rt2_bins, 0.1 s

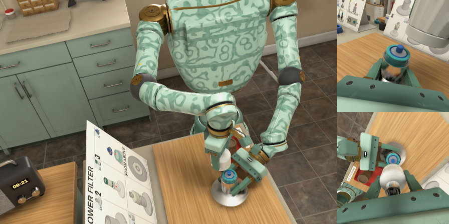R 561 -135 167, -1 -1 -100, 78 -63 0, 60. L 589 -122 57, 38 -85 -36, -91 -40 0, 54. Base. Camera 1180 -287 947, -75 2 -67, 15 98 -14

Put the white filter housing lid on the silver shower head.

0 134 133 121 128 128 128 138 128 128 128 128 128 128 154 128 128 128
